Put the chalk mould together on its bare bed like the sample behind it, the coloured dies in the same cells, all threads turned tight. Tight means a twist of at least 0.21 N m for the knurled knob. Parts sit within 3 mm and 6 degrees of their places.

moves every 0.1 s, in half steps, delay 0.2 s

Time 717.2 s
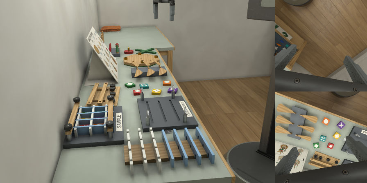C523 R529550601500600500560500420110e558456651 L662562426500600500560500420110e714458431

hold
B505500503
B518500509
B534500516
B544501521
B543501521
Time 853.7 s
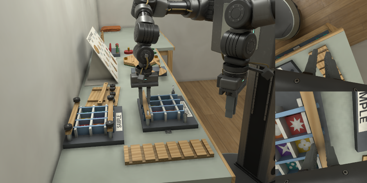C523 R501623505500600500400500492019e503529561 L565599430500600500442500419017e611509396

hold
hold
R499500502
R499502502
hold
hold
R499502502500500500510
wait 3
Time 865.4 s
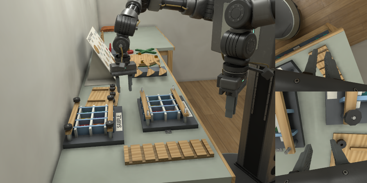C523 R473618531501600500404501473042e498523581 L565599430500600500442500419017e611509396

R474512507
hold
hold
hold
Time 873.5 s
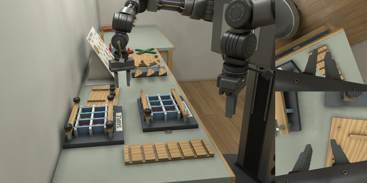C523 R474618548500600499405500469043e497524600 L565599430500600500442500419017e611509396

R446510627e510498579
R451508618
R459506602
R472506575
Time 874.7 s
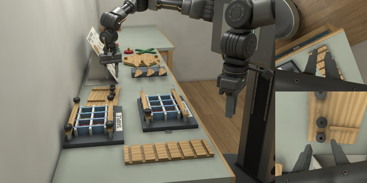C523 R459620583500600500405500469043e500525622 L565599430500600500442500419017e611509396

R501538498500516500500
R501548498501512498500
R500546500500508500500
R500542500
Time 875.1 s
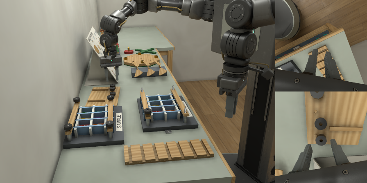C523 R459627583500600500403500477043e499530621 L565599430500600500442500419017e611509396

R502532501
hold
hold
R500500500
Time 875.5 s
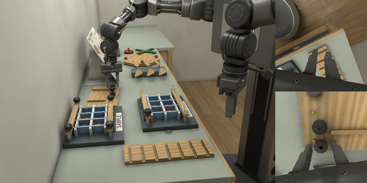C523 R459633583500600500402500479043e498534620 L565599430500600500442500419017e611509396

R500500500500500500474
hold
hold
hold
hold
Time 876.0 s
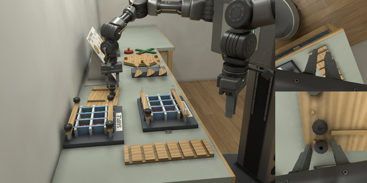C523 R459633583500600500402500479029e498534620 L565599430500600500442500419017e611509396

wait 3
R500474500e503494508
R501446498e505482516
R509412487
R523400471e507440499
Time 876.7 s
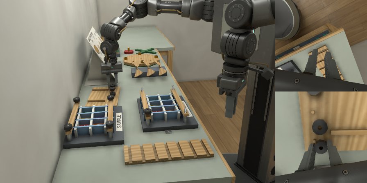C523 R459630583500600500402500479027e499532622 L565599430500600500442500419017e612509396

R547418441e504442482
R569450414
R580478397
R581492393
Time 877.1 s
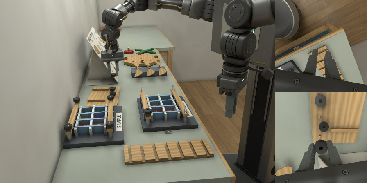C523 R466614575499600500402499479027e500522620 L565599430500600500442500419017e611509396

R583500394
R583502394e491496418
R584500392e497486407
R585498390e501484402
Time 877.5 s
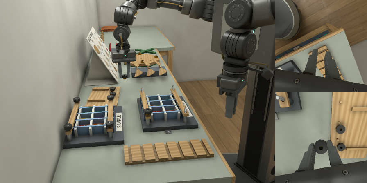C523 R482612554500600500402500479027e498521606 L565599430500600500442500419017e611509396

R584498392
R584500392
R583500394
R583500394e529484387
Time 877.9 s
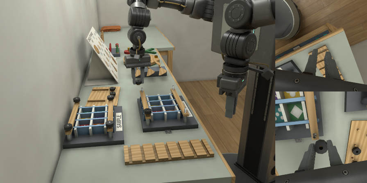C523 R499612532500600500402500479027e498520585 L565599430500600500442500419017e611509396

R586500393e538482381
R584498392e544490383
R584498392e548504388
R581500393
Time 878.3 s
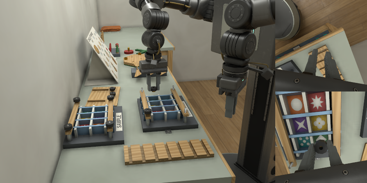C523 R515612511500600500402500479027e505518562 L565599430500600500442500419017e611509396

R582500396
R580500401
R564504420
R545510444
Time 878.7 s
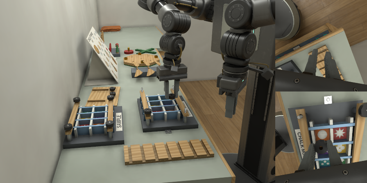C523 R532612489500600500402500479027e517520541 L565599430500600500442500419017e611509396

R519508474
R506504492
hold
hold
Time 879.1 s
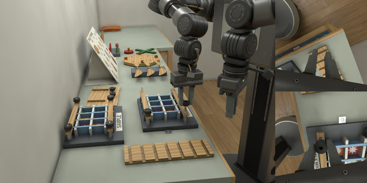C523 R540613479500600500402500479027e523521534 L565599430500600500442500419017e611509396

hold
R500502500
R497506501
R497510501
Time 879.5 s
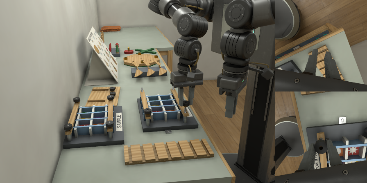C523 R540613479500600500402500479027e523522534 L565599430500600500442500419017e611509396

R500512500
R502512501
R502512501
R500512500
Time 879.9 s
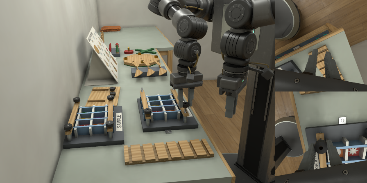C523 R539615479500600500402500479027e523523534 L565599430500600500442500419017e611509396

R500512500
R500512500
R500510500
R500508500
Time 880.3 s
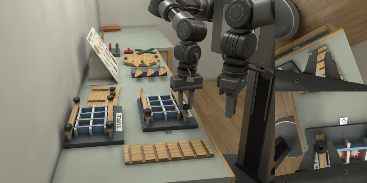C523 R540618480500600500402500479027e522525533 L565599430500600500442500419017e611509396

hold
hold
R500500500
hold
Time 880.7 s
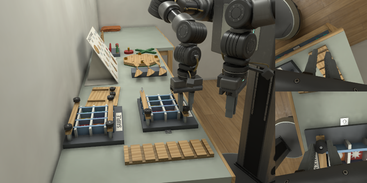C523 R540619479500600500402500479027e522525533 L565599430500600500442500419017e611509396

hold
hold
R500500500500500500513
hold
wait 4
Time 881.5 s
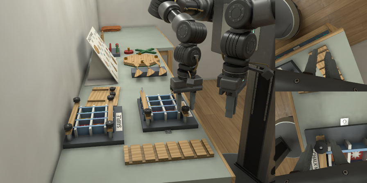C523 R540619479500600500402500479040e522525533 L565599430500600500442500419017e611509396

R499492502 L492500507500498500525
R499476502 L471500523500492500500
R488464514 L444502542500484500500
R463466544500498500500 L418502562500476500500
R436478576 L403504575501472498500
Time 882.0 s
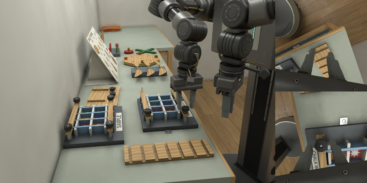C523 R539615480500600500402500479040e522523534 L560599433500600500446500416042e605509399

R417490597500498500500 L393504581500470500500e391498576
R410498603500496500503 L393504581500470500500
R410502605 L394504579500470500500
R411502604501496498500 L397504579500470500500
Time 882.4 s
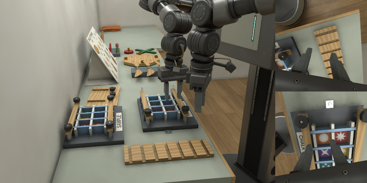C523 R524612497500600500403500477043e510519552 L540600449500600500464500407042e584509413

R410504605 L394504579499470502500
R410504605500498500500 L397506579499470502500e423516603
R410504605502498501500 L400510576499468502500e430520606
R411502604502496501500 L412516566499472502500e443524599
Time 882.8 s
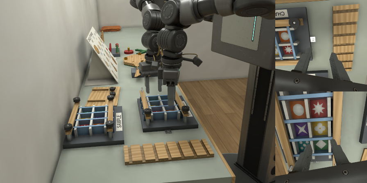C523 R506613518500600500403500475043e501519574 L519601465501600500485500401042e567512432

R411500604 L434530548499480502500
R411502604500496500500e493494592 L459542529501488503500
R412502602 L478552514
R412502602 L488554505
